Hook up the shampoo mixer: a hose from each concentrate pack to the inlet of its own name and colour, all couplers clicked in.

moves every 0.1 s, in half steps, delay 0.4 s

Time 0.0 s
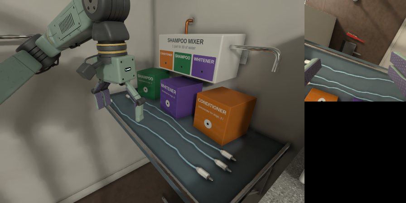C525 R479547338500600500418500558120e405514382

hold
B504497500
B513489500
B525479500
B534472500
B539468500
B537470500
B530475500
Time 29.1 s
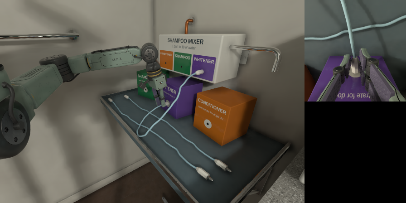C525 R511577416522597511454500589016e409530395

hold
R504500503
R500500500
R498500498
R496500497
R496498497500500500500
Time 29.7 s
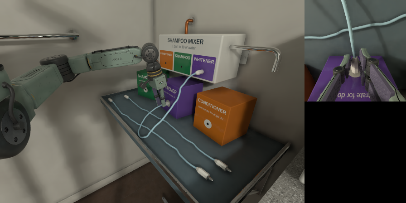C525 R511577416522597511454500589016e409530395

R496498497
hold
hold
R498498500
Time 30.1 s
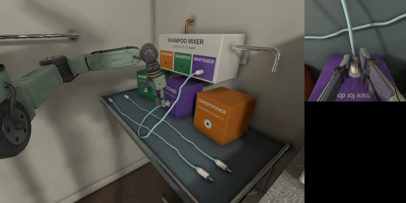C525 R511578416524596512454500589016e408530395

R500498500500500502516
hold
R500500500
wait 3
R498498500
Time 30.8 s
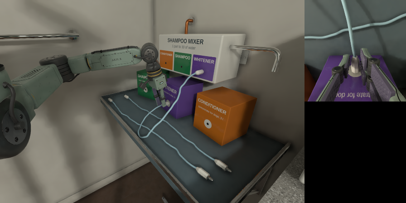C525 R511577416523597512454499589023e408530395

R491488495e490486497
R481474493500496500500
R460458495500482500500
R441454500498466500500
R429466519500454500500
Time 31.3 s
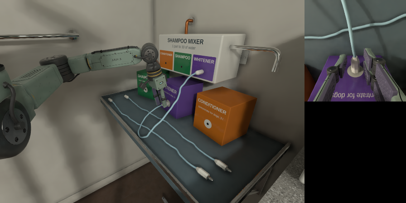C525 R511577416523597512454500589032e408529394

R420484536500446500500e444476480
R419496543500444500500
R421498548500444500500
R423500548498444500500
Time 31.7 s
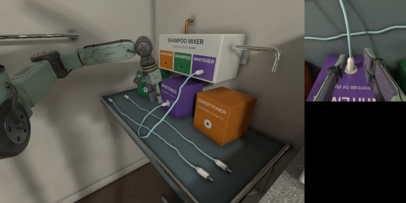C525 R503570415521597515443500582032e402525393

R423502548500444500500e466488483
R423502546500444500500e466484481
R421500546500442502500e472488484
R423500546500444502500e478492487
